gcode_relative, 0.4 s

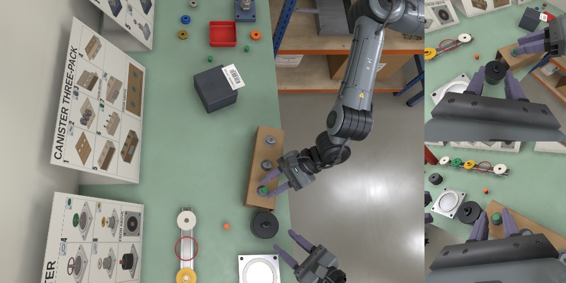R 559 163 114, 60 42 -68, 58 -82 0, 32. L 510 306 136, 61 -54 -57, -66 -75 0, 44. Base. Camera 720 333 954, 1 -32 -95, -99 -11 3

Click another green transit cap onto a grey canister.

T1 G91 G1 X17.4 Y-71.3 Z20.6 A0.1 B-0.1 C-1.6 S35.5
